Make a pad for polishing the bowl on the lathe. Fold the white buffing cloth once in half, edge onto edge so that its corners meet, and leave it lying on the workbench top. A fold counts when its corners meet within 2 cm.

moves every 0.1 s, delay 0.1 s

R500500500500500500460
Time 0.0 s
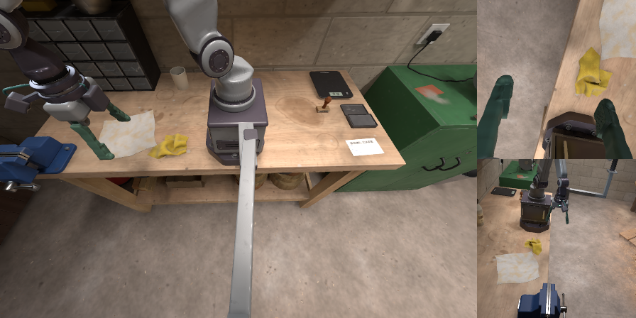C559 R424577315499600500498500600100

R497503508500499500460
R493508519500497500460
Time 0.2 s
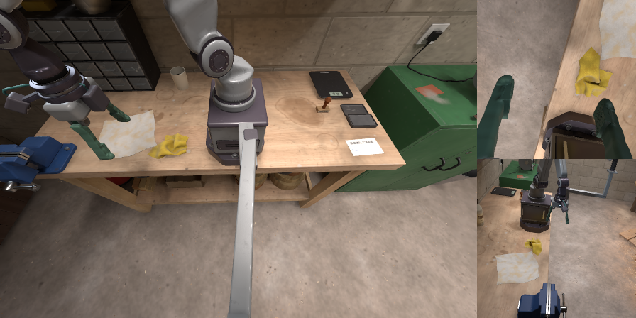C559 R424577316499600500497500600085

R489512531500496500465
R486515539500496500500
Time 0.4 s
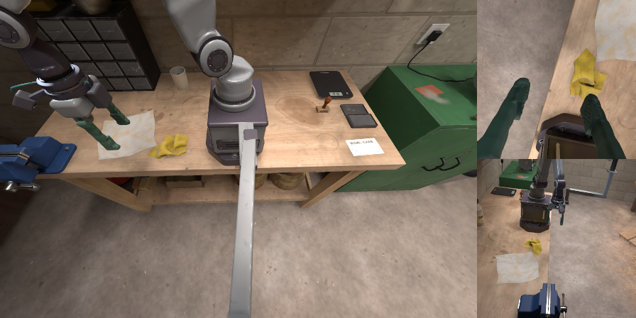C559 R421581324499600500493500600050

R485518543500496500500
R484519544500496500500
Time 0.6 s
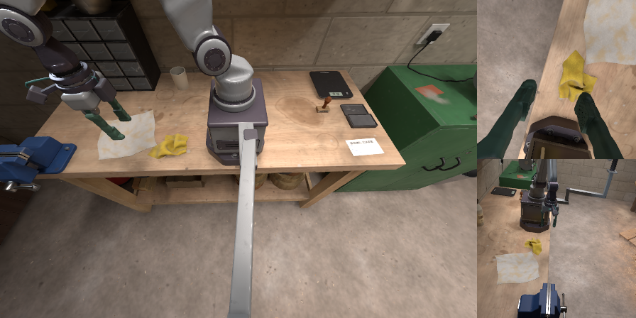C559 R418584331500600499491501600050

R484519544501496500500
R484519544501496501500
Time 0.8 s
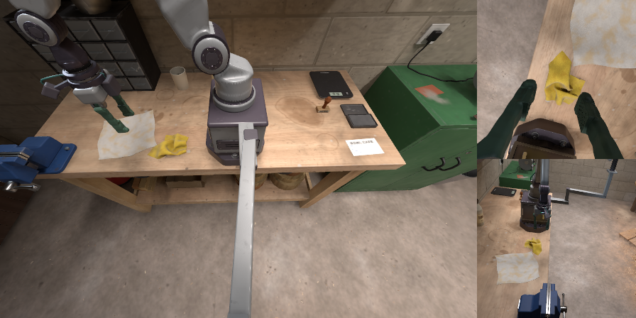C559 R415588341500600499488501599050

R484520543501496501500
R484521543501496500500
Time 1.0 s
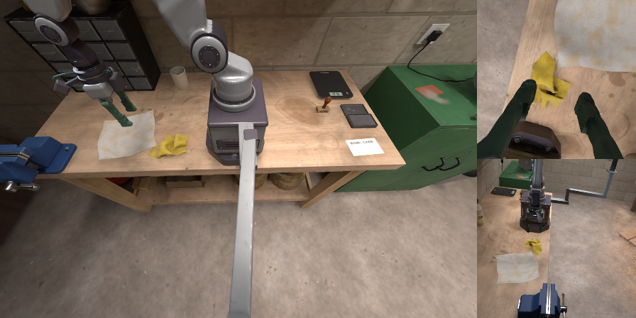C559 R412592350500600499485501599050

R484522543501495500500
R484522543501495501500
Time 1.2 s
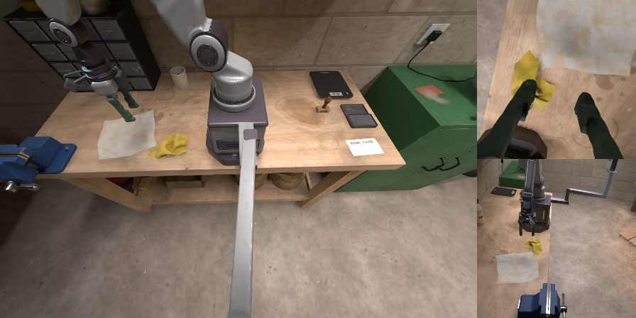C559 R408597360500600499482501598050

R484523542501496501500
R485525542501496500500
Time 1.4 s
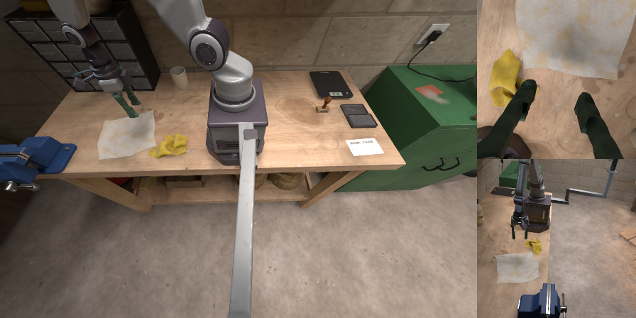C559 R405602369500600499479500598050

R485527541501496500500
R485528540500496501500
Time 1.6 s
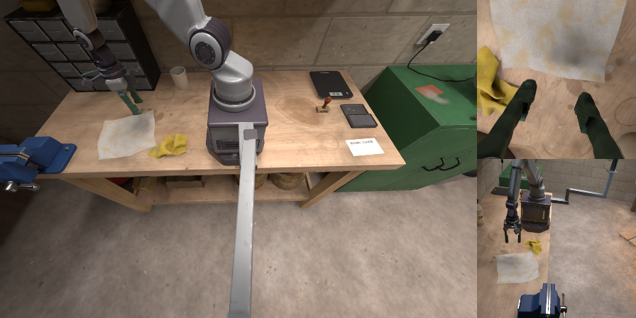C559 R402608378500600500476500597050

R486530538500495501500
R486532536501495500500
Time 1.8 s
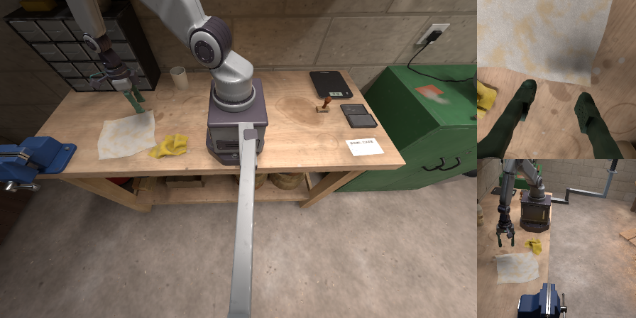C559 R399614386500600499473501596050

R488531530501496500500
R491526522501496501500
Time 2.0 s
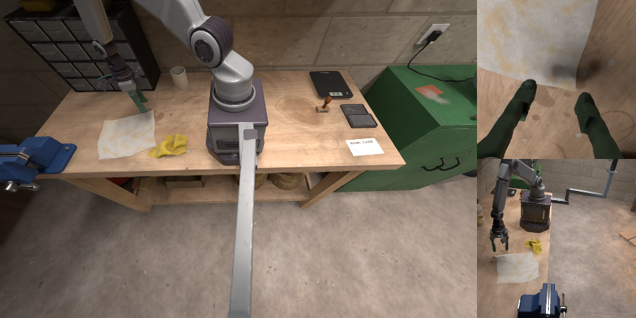C559 R397621393501600499470501595050

R495517513501497501500
R498507505
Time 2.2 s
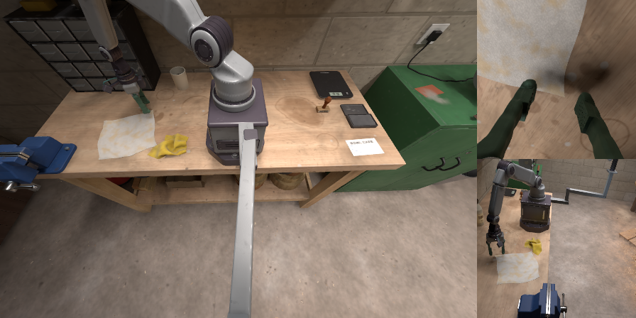C559 R396625396500600500467500594050

hold
hold
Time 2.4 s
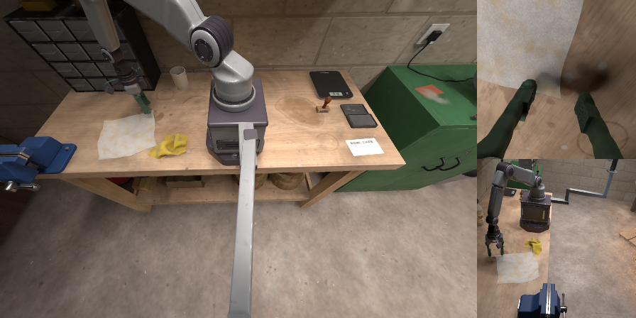C559 R396625396500600500467500594050

hold
hold
R500501500500500500476
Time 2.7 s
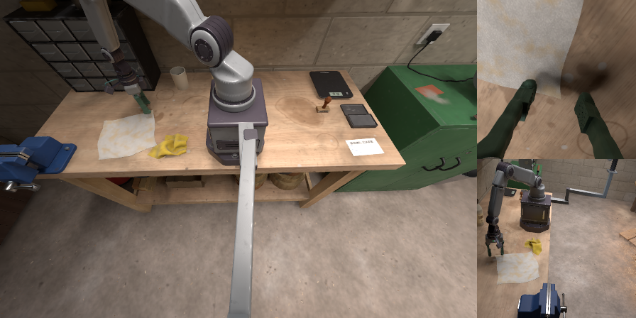C559 R396625396500600500467500594050

R500503501
R500505501
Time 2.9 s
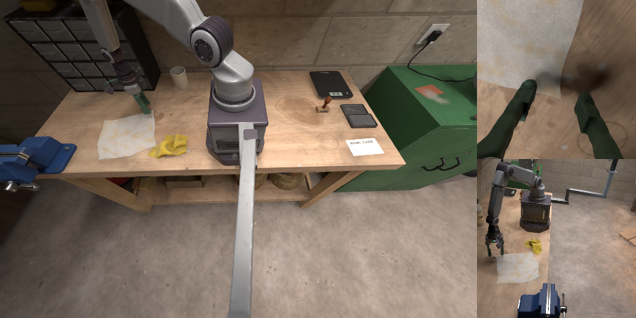C559 R396626396500600500467500594038

R500505501
R501506501
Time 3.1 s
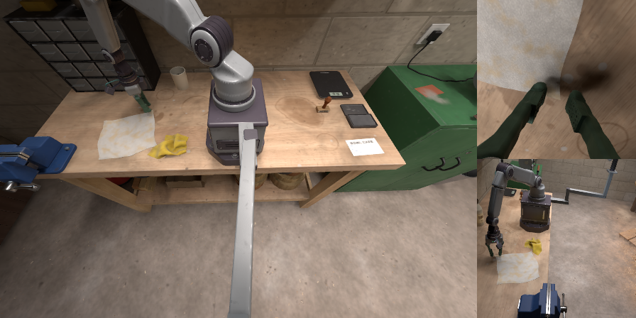C559 R396627396500600500467500594026

R501506501
R501506501
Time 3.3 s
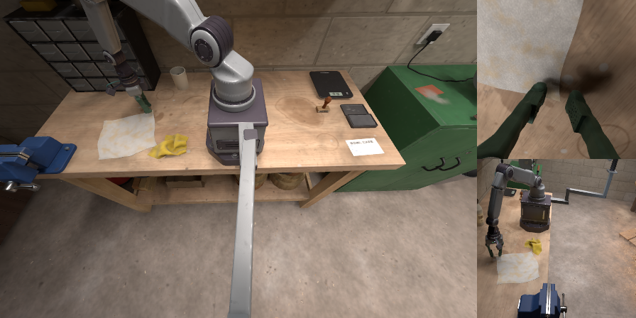C559 R396628397500600500467500594026

R500505500
R500505500
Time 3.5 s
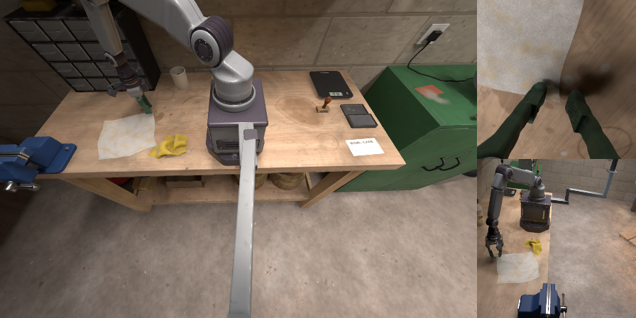C559 R396629397500600500467500594026

R500506500
R500506500
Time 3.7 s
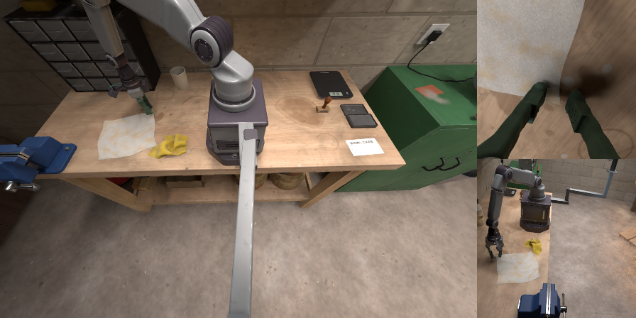C559 R396630397500600500467500594026

R500506500
R500500500
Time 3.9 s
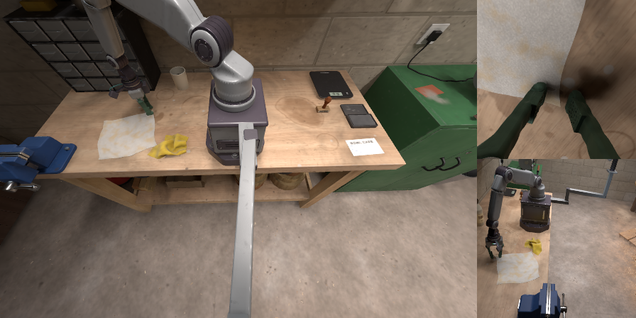C559 R396631397500600500467500594026

hold
hold
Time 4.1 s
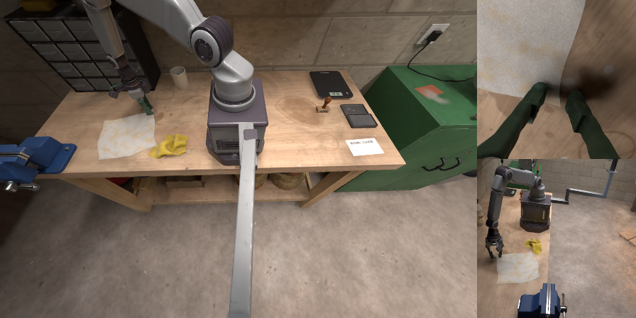C559 R396630397500600500467500594026

hold
hold
